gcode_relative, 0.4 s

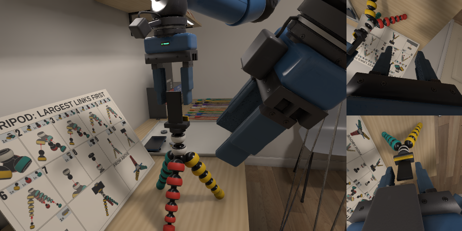R 570 155 1086, 0 0 -100, -91 42 0, 47. L 514 353 1070, 49 -41 -77, 26 91 -32, 50. Base. Camera 589 592 1167, -3 -96 -26, -100 5 -8

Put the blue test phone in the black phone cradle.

T1 G91 G1 X11.2 Y-67.2 Z24.6 A1.0 B-1.0 C1.9 S59.1
